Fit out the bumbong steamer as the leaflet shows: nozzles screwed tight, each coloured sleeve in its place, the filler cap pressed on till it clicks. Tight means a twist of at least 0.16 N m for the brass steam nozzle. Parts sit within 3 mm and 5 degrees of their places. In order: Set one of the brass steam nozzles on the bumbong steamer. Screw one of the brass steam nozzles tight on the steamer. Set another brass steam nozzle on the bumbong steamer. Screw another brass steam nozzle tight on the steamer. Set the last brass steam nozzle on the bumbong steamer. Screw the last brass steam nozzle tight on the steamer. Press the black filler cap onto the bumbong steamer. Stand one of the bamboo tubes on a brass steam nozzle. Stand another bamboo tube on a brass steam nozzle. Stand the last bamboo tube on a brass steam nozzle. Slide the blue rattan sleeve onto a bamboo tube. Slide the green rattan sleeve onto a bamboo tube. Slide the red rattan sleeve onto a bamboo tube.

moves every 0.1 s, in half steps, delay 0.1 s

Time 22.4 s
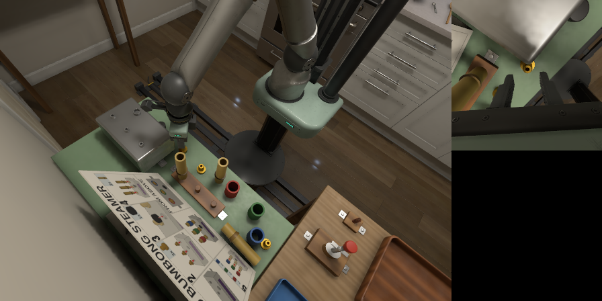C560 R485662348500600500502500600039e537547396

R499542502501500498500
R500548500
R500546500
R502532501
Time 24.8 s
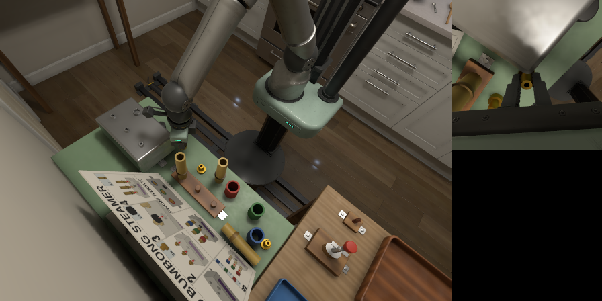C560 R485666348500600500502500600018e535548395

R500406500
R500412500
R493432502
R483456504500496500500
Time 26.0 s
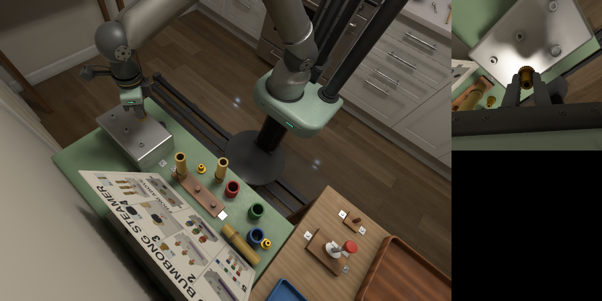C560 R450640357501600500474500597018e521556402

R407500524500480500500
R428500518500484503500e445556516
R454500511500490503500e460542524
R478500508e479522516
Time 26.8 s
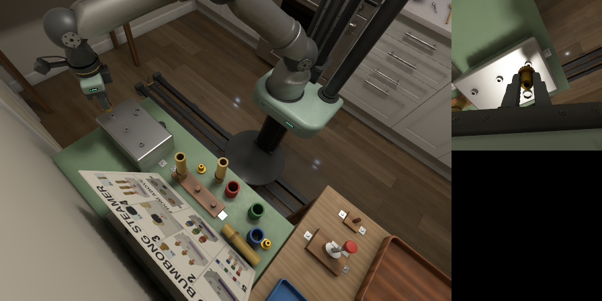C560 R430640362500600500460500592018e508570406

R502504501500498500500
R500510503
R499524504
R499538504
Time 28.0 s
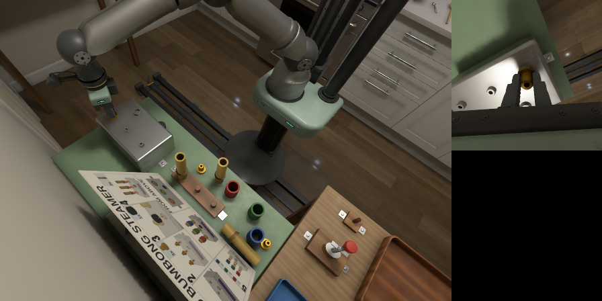C560 R430651363500600500459500591018e506572407

R498504499500556500500
R498504499500582500500
R498504499500602500500
R498504499500612500500
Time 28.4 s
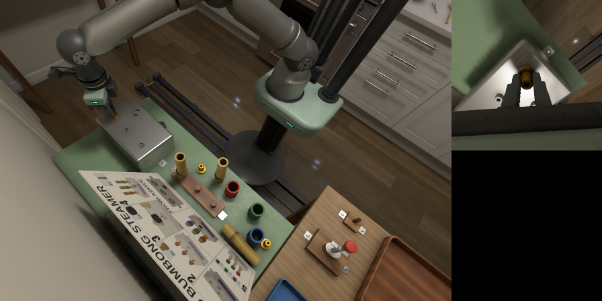C560 R430651363500600500496500600018e507571405

R498504499500612500500
R498504499500612500500
R500504500500614500500
R500504500500614500500
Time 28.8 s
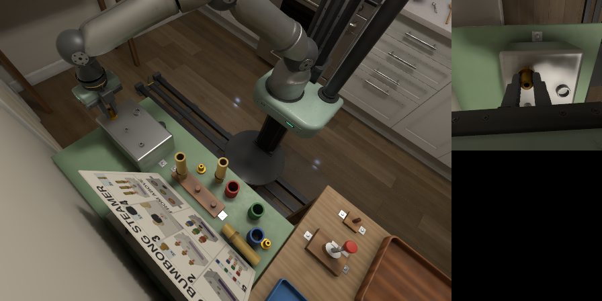C560 R430651363500600500572500570018e509570400

R499504502500612500500
R499504502500612500500
R500504500500614500500
R500504500500614500500
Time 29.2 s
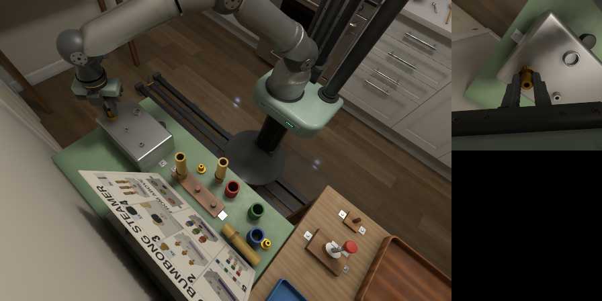C560 R430651363500600500600500491018e511570395

R500504500500612500500
R500504500500612500500
R500504500500612500500
R500504500500614500500
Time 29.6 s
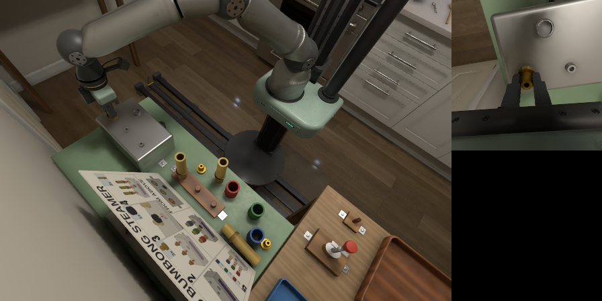C560 R429651363500600500550500413018e513570389

R500504500500614500500
R500504500500612500500
R500504500500612500500
R500504500500614500500
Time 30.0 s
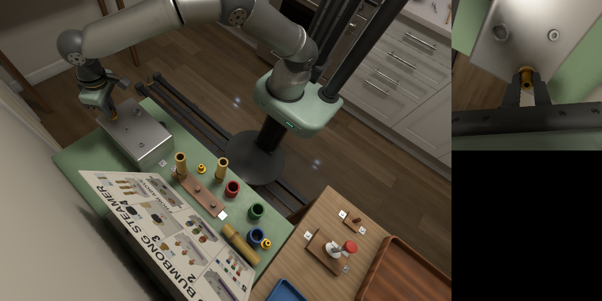C560 R429652363500600500468500405018e515571384

R500504500500614500500
R500504500500612500500
R500504500500612500500
R501504498500612500500
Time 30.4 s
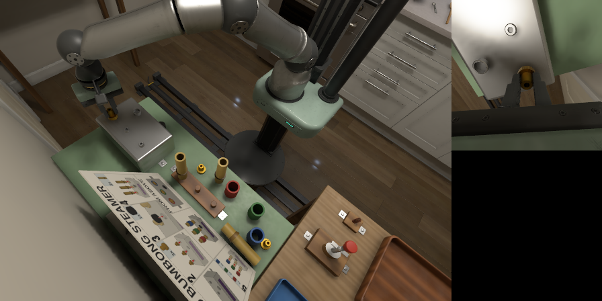C560 R430652363500600500407500462018e516573379

R501502498500612500500
R500502500500614500500
R498502499500614500500
R498502499500612500500
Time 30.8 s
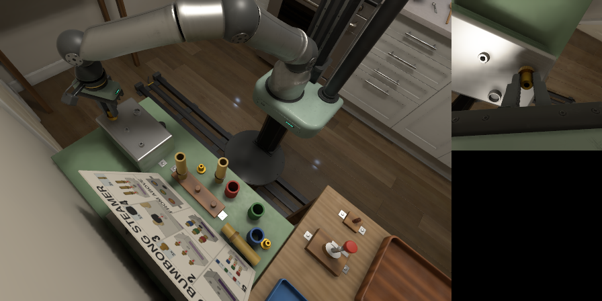C560 R430652363500600500406500535018e517574375

R498502499500608500500
R498502499500592500500
R498502499500568500500
R498502499500538500500
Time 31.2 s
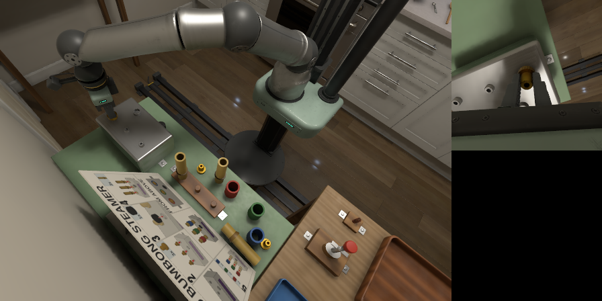C560 R430652363500600500464500593018e518577371

hold
hold
R500500500
hold
hold
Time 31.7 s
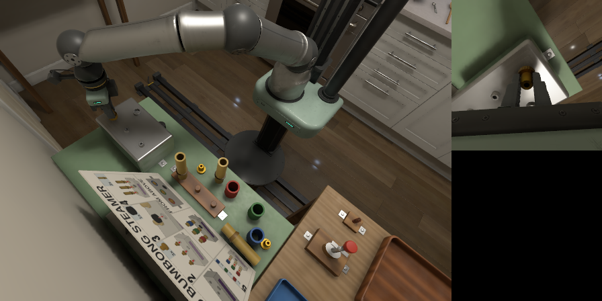C560 R430652363500600500474500597018e518578371

hold
R500500500500500500515
hold
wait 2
R500500500500498500500
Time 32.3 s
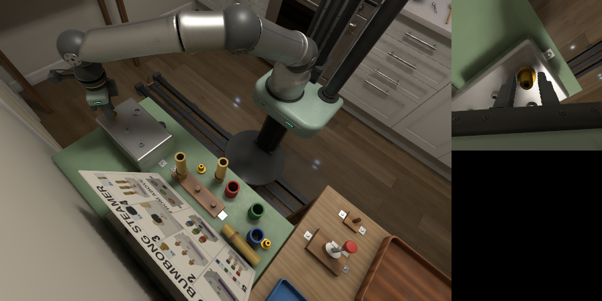C560 R430652363500600500474500597033e518578371

R498500499500480500500
R498498499500454500500
R500498500500426500500
R500500500500402500500
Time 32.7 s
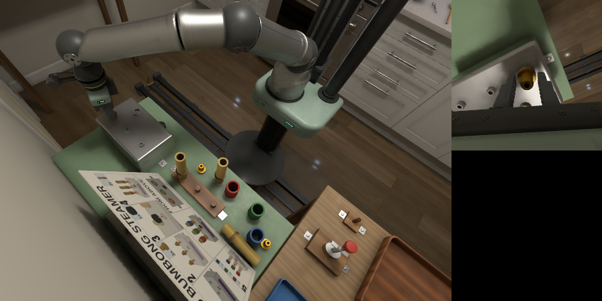C560 R430651363500600500444500583033e518576372

R500500500500392500500
R500500500500390500500
R500500500500388500500
R500500500500388500500
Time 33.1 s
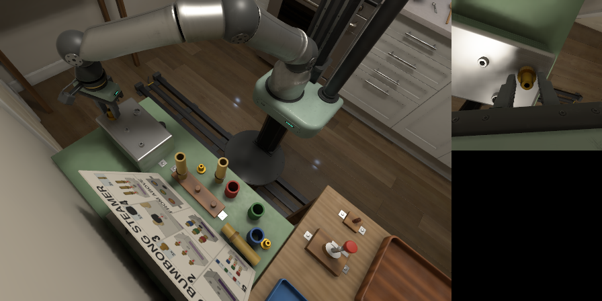C560 R430652363500600500403500524033e517574376

R500500500500390500500
R500500500500390500500
R500500500500390500500
R500500500501390498500
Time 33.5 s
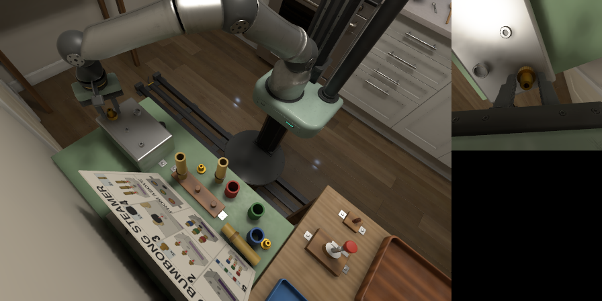C560 R429652363499600500418500443033e516572381

R500500500501390498500
R500500500498390499500
R502500501498388499500
R500500500500390500500
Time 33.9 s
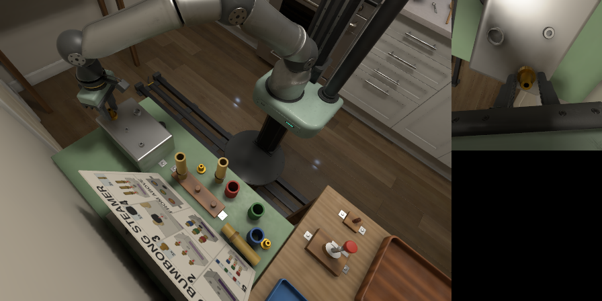C560 R430652363500600500488500401033e514570386

R500500500500390500500
R500500500500388500500
R500500500500390500500
R500500500500390500500
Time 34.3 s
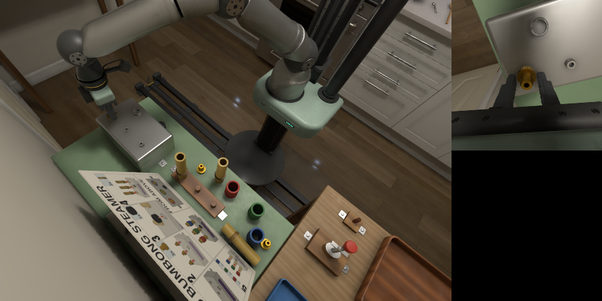C560 R430652363500600500567500426033e512570391

R500500500500390500500
R500500500500388500500
R500500500500390500500
R500500500500390500500
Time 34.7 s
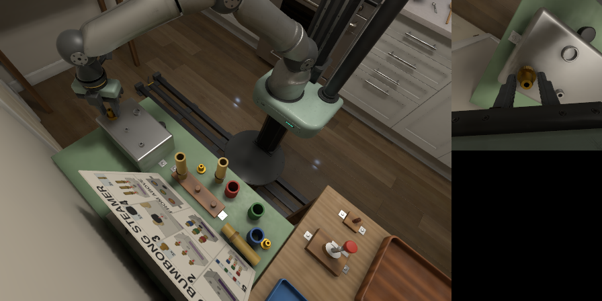C560 R430651363500600500600500501033e510570396

R500502500500390500500
R500500500500390500500
R500500500500388500500
R500500500500388500500
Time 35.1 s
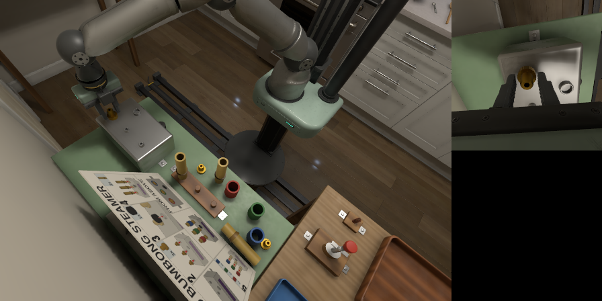C560 R430652363500600500557500582033e508571402

R500500500500390500500
R500500500500392500500
R500500500500406500500
R500500500500424500500
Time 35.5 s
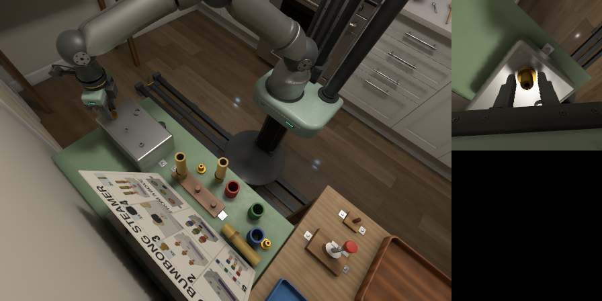C560 R430652363500600500488500599033e506572406

R500500500500448500500
R500500500498470499467
R500500500498488499500e494506511
hold
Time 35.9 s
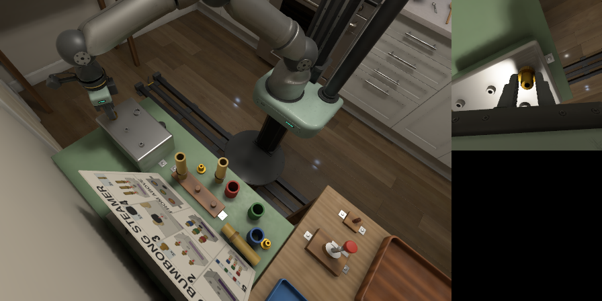C560 R430651363500600500455500589018e505573408

hold
R500502500500500500500
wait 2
R500502500500526500500
R500502500500556500500
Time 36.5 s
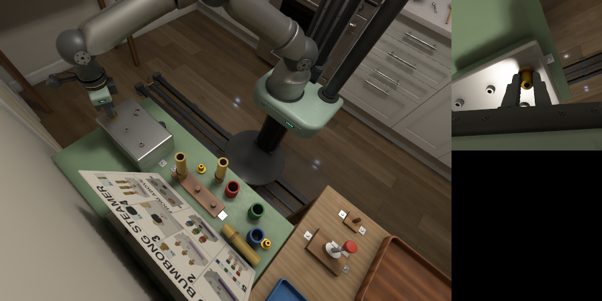C560 R430651363500600500462500593018e505573409

R500502500500584500500
R500502500500602500500
R500502500500610500500
R500502500500612500500
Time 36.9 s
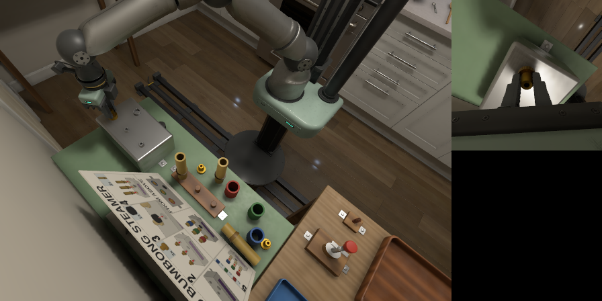C560 R430651363500600500523500597018e506572406

R500502500500612500500
R500502500500612500500
R500502500500612500500
R500502500500614500500
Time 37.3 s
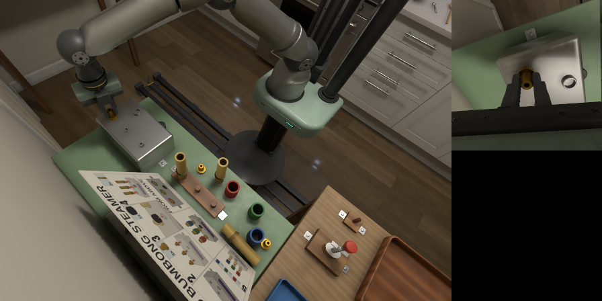C560 R430652363500600499593500536018e509570400

R500502500500612500500
R500502500500612500500
R500502500500612500500
R500502500500612500500
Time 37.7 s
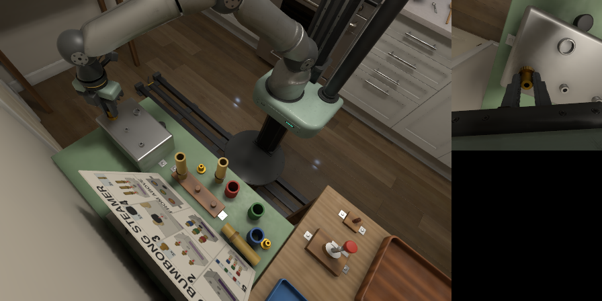C560 R430652363500600500593500463018e511569396

R500502500500612500500
R500502500500612500500
R500502500500614500500
R500502500500614500500
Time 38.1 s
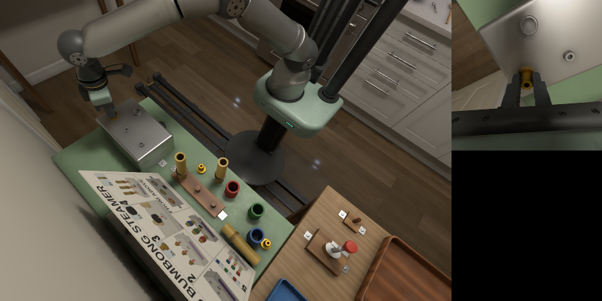C560 R430652363500600500522500402018e513570389

R500502500500612500500
R500502500500612500500
R500502500500612500500
R500502500500612500500
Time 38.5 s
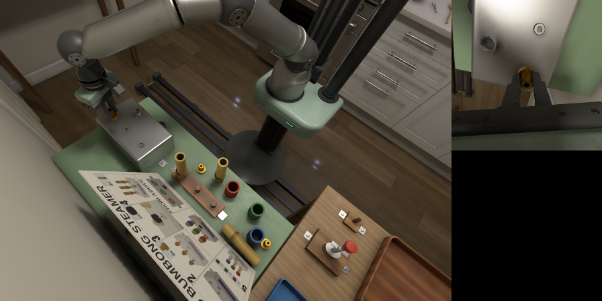C560 R430652363500600500449500414018e514570386

R500502500500612500500
R500502500500612500500
R500502500500612500500
R500502500500612500500
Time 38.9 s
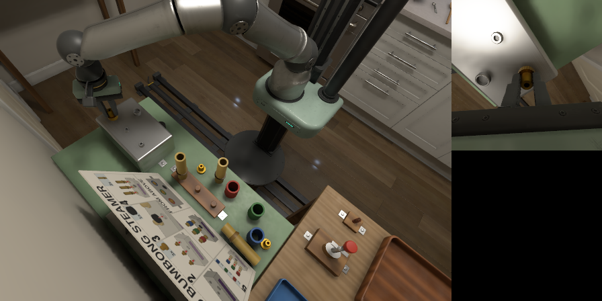C560 R430652363500600500402500482018e516572381

R500502500500612500500
R500502500500612500500
R500502500500612500500
R500502500500608500500
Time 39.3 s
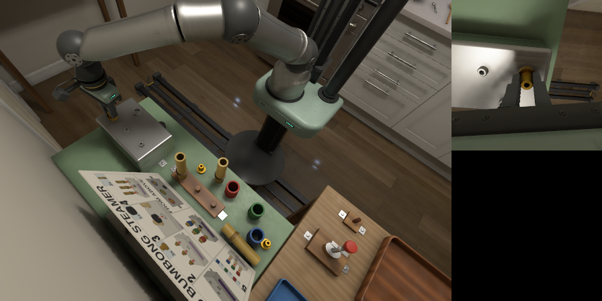C560 R430652363500600500422500563018e517574376

R500502500500592500500
R500502500500568500500
R500502500500536500500
R500502500500512500500
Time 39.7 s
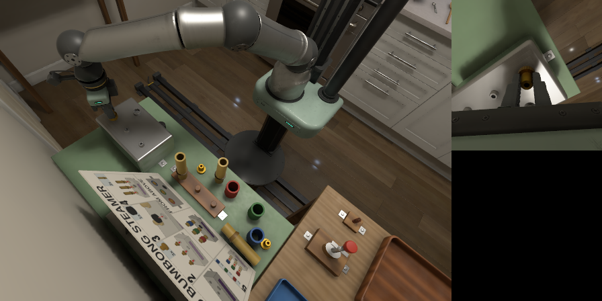C560 R430652363500600500473500596018e518577372

hold
hold
R500502500500500500525
hold
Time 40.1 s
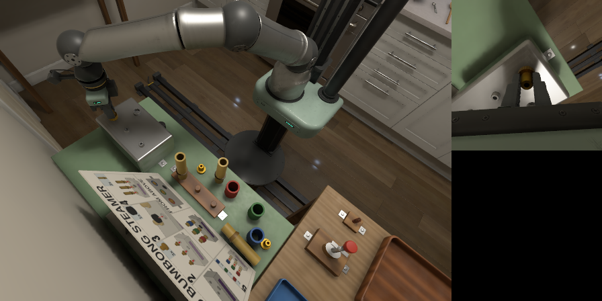C560 R430652363500600500475500597020e518577372

hold
hold
R500500500500494500500
R500500500500474500500
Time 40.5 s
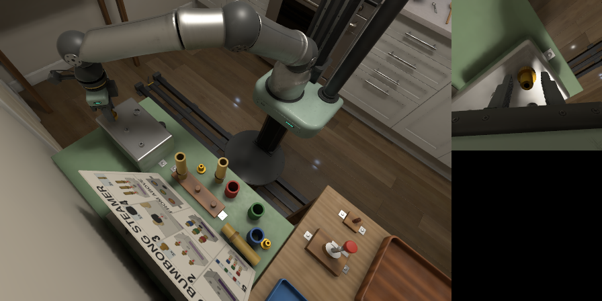C560 R430652363500600500474500597043e518577372

R500500500500448500500
R500502500500420500500
R500502500500398500500
R500502500500392500500
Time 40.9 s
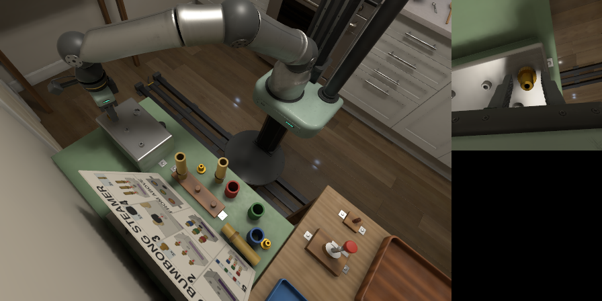C560 R430653363500600500433500574043e517576374

R500502500500390500500
R499502502500388500500
R499502502500390500500
R500504500500390500500
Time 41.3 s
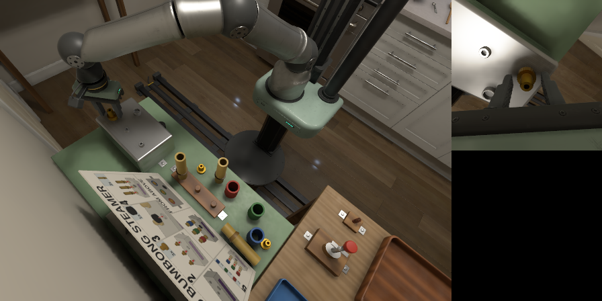C560 R429653363500600500400500498043e516573379

R500502500500390500500
R500502500500390500500
R500502500500390500500
R500502500500388500500
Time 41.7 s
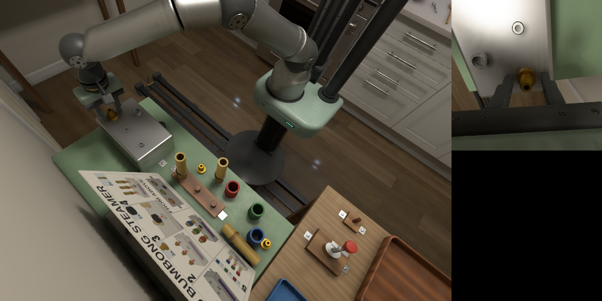C560 R429654363499600500435500424043e515571384

R500502500501388498500
R500502500501390498500
R500504500500390500500
R500502500500390500500
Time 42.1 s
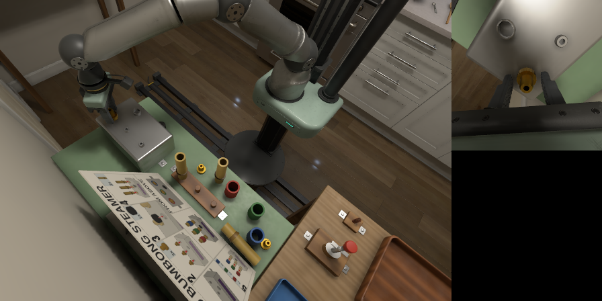C560 R429654363500600500524500403043e512570390

R500502500500390500500
R500502500500390500500
R500502500500390500500
R500500500500390500500
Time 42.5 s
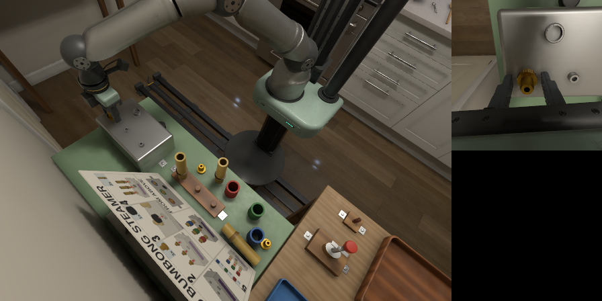C560 R430655363500600500589500454043e510570395

R500500500500390500500
R500500500500390500500
R500500500501388498500
R500500500501388498500
